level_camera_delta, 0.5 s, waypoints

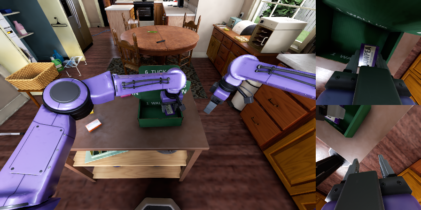R 246 402 381, -18 98 8, 62 5 79, 60. L 58 459 421, -3 99 17, 98 0 19, 50. Base. Head 2 46. Camera 1350, 0 72 70, 100 0 0

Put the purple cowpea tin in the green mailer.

R499500500500501500500 L500567502501500499493 B500500500
